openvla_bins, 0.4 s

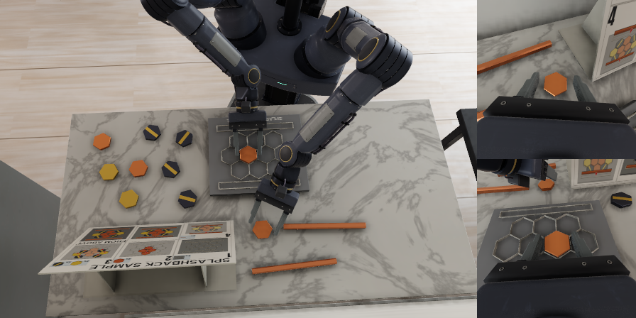R 30 -25 1136, 4 97 24, -100 5 -3, 58. L 73 185 1055, -34 88 32, -90 -40 15, 67. Base. Camera 1091, 1 -37 -93

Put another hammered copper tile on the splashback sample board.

93 113 101 129 129 130 148 127 136 140 127 129 129 94 128 128 128
